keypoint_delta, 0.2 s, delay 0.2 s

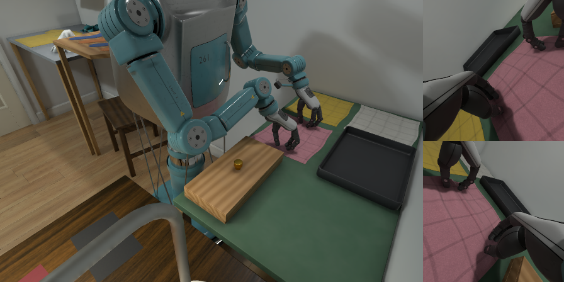R 243 536 696, 0 100 0, 93 0 -37, 19, tips 15 36 125, 21 66 125, 4 73 126. L 365 536 833, 0 100 0, -67 0 74, 22, tips 15 -33 125, 21 -65 126, 4 -75 125. Base. Camera 552, 0 60 80, 100 1 0

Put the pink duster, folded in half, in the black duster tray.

R500501499517500494483500507t502517494i500492498m500494498 L501502500515500484485500517t503474490i499516495m500509498 B500500500
